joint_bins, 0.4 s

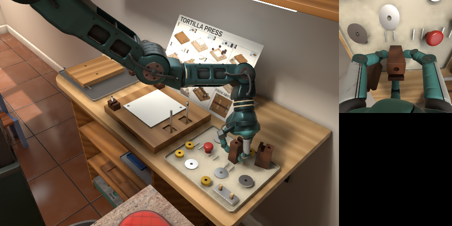R joints 25 41 43 -40 -86 -85, 527 -275 40, -1 0 -100, 45 89 0, 42, tips 0 -29 152, 25 15 153, -26 15 152. Torso joints 798. Base. Camera -37 -720 723, 45 65 -61, 82 -57 -1

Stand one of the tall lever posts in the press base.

128 128 128 128 128 128 41 128 134 126 121 124 125 135 124 125 128 128 128 128
